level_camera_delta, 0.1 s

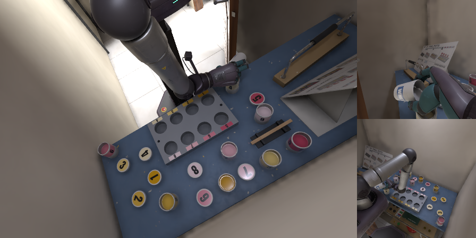R 82 579 473, 47 61 64, 87 -42 -24, 44, tips 13 14 124, 24 75 126, 6 73 125, -9 40 60, -20 38 54. Base. Camera 697, -23 88 41, 97 25 0

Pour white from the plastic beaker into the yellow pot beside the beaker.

R500500500500500500485t504537490i498481496m499482494r500500500l500500500 B500500500
